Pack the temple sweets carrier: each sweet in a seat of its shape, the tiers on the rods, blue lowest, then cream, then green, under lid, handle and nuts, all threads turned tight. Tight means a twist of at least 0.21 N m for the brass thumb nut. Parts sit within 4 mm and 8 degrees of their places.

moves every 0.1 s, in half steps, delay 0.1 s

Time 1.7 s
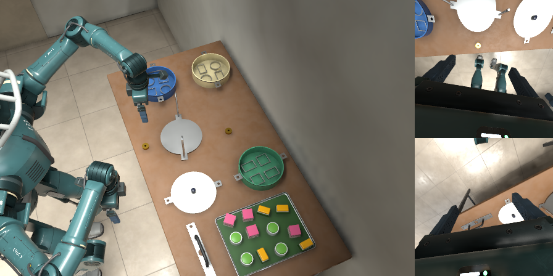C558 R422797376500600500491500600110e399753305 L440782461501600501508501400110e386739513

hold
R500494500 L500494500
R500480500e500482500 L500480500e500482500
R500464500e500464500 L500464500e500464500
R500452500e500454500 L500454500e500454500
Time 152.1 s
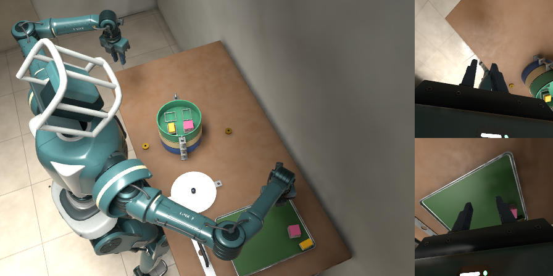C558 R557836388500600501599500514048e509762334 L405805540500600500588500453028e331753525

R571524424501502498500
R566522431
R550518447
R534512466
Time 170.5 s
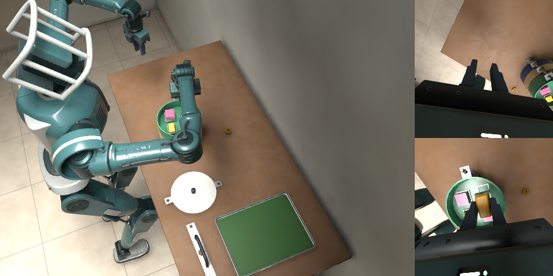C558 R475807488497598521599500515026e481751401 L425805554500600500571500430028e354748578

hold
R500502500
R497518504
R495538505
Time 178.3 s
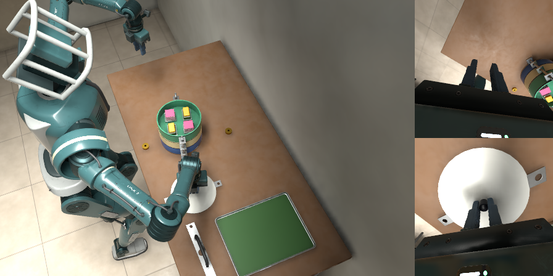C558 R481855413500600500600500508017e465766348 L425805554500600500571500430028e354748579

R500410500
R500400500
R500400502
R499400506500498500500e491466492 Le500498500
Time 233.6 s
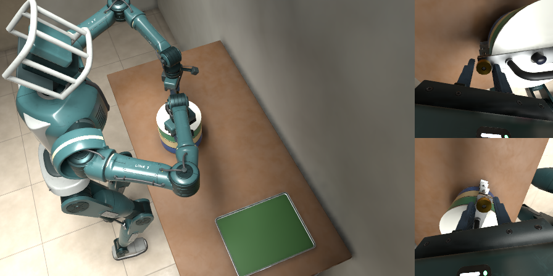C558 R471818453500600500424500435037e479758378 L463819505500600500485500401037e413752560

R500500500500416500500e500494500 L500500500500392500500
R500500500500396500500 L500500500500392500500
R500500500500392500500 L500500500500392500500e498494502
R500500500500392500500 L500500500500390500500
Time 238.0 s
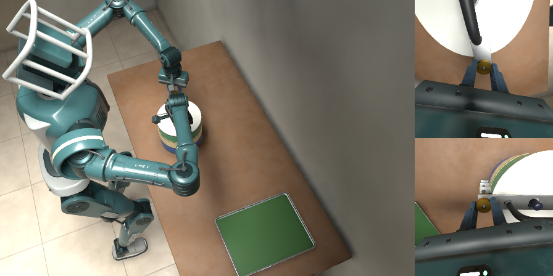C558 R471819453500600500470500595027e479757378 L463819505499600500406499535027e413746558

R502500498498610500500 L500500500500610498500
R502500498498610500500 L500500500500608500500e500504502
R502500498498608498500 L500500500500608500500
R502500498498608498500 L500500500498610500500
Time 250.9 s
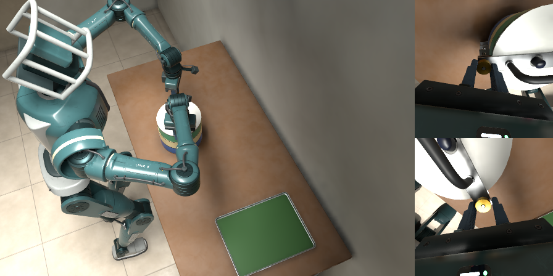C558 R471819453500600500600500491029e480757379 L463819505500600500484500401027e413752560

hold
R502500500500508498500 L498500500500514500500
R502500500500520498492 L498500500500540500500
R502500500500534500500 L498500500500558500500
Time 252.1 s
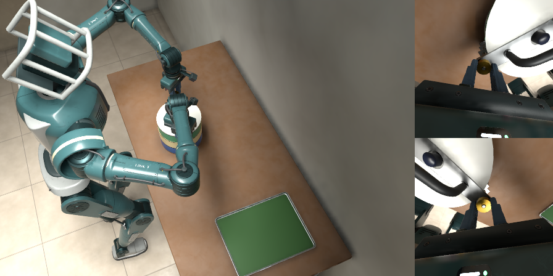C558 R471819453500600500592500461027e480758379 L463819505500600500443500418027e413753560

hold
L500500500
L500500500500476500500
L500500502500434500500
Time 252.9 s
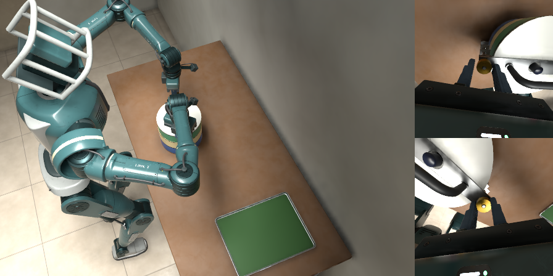C558 R471819453500600500592500460027e480758379 L463819505500600500508500400037e413752560

L500500500500392500500
L500500500500390500500e498494502
L500500500500390500500
L500500500500392500500
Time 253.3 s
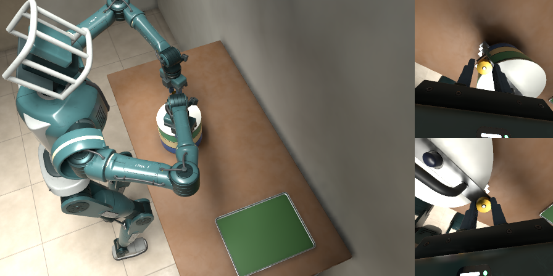C558 R471819453500600500592500460027e480758379 L463819505500600500576500435037e412751560

L500500500500392500500
L502500500500390500500e498492502
L502500500498390500500
L500500500500392500500
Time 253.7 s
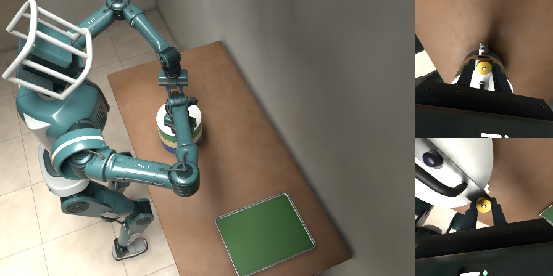C558 R471819453500600500592500460027e480758379 L463819505501600500600499508037e413751560

L500500500500392502500
L500500500500392502500e500488498
L500500500500414500500
L500500500500456500500
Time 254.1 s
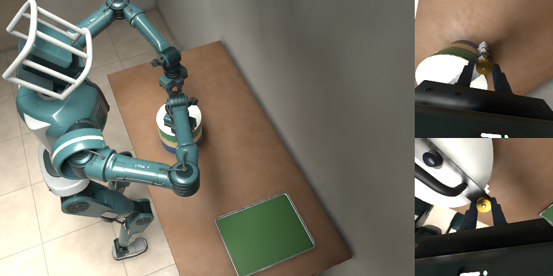C558 R471819453500600500592500460027e480758379 L463819505500600500566500575037e413749559

L500500500500488500500
hold
hold
L502500500500500500483
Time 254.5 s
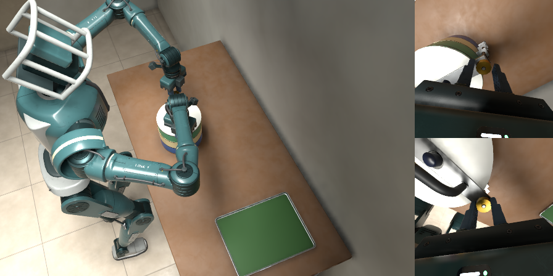C558 R471819453500600500592500460027e480758379 L463819505500600500557500582037e413749559

hold
hold
hold
R502500500500516500500e500492502 L500500500500516500500
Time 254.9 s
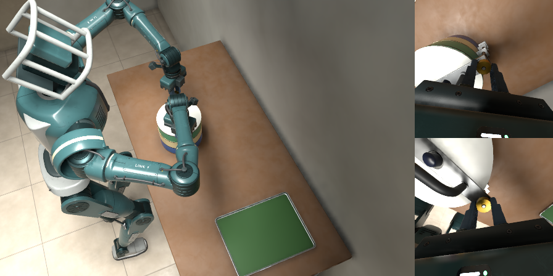C558 R471819453500600500592500460027e480758379 L463819505500600500557500582027e413749559

R502500500500544500500 L500500500500544500492
R502500500498566500500 L500500500500566500500
R502500500498574500500 L500500500500574500500
R502500500500572498500 L500500500500572500500
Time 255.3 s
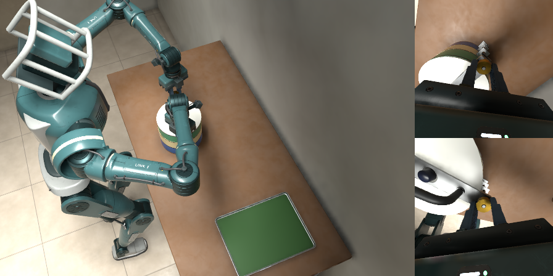C558 R471819453499600499574500433027e480757379 L463819505500600500580500560027e413749559

R502500500500566498500 L500500500500566498500
R502500500500550500500 L500500500500550500500
R502500500500526500500 L500500500500528500500
hold
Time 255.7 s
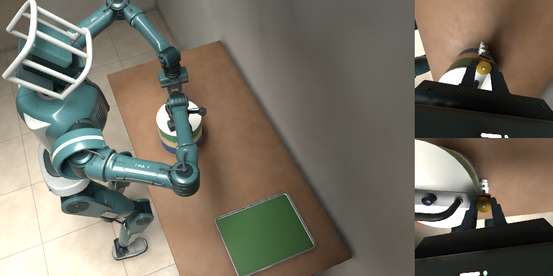C558 R471819453499600500544500410027e480758379 L463819505500600500597500525029e412750560

hold
R502500498500504500515 L500500500500502500514
hold
hold
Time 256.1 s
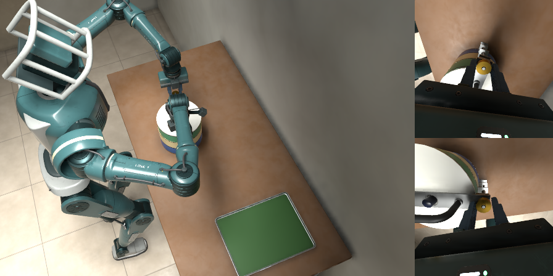C558 R471819453499600500542500409036e479758378 L463819505500600500597500523035e413750560

hold
hold
hold
R498480500 L500480500
R499454496500500498500 L497456504
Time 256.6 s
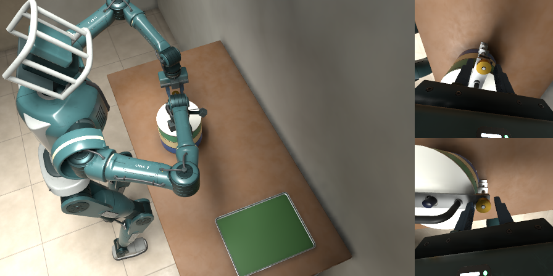C558 R471819453499600500542500409042e479758378 L463819505500600500597500523042e413750560

R504428480 L488428518
R507418456e484456458 L474416536
R511430427 L457430561
R514456403 L445456581e416482550
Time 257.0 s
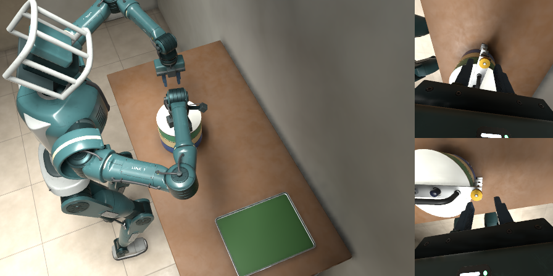C558 R472804447501600500542500409042e478752373 L460804510501600500597499523042e408744563

R516474391 L439476592e406492550
R515482395 L439482588
R513488417 L451488570
R509492445498500500500 L468492547
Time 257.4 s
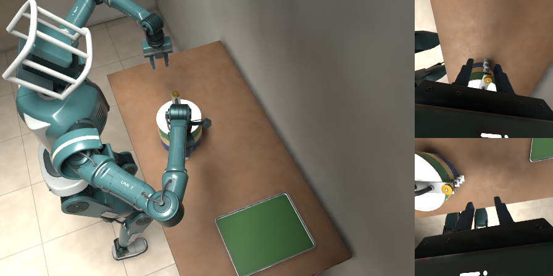C558 R475799425500600501542500409042e468750352 L447798528501600500597499523042e389743573

R506496473 L485498524
R502500490
hold
hold
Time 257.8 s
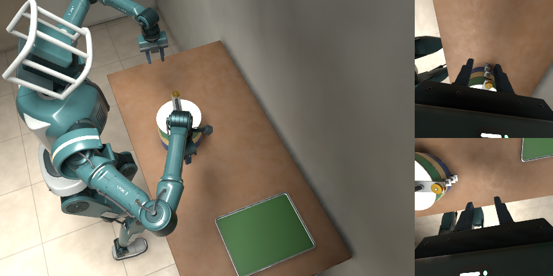C558 R476798420501600500542500409042e463751346 L444798533500600500597499523042e382744575

hold
hold
hold
hold
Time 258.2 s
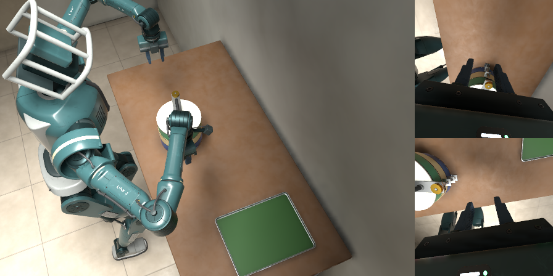C558 R476798420501600500542500409042e463751346 L444798533500600500597500523042e382744575

hold
hold
hold
hold
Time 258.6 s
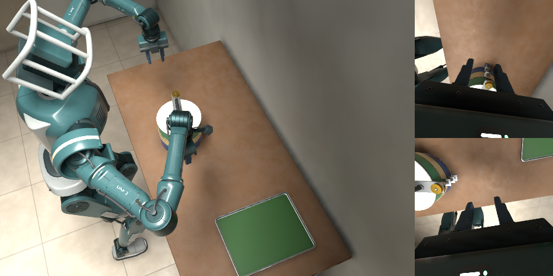C558 R476798420501600500542500409042e463751346 L444798533500600500597500523042e382744575

done
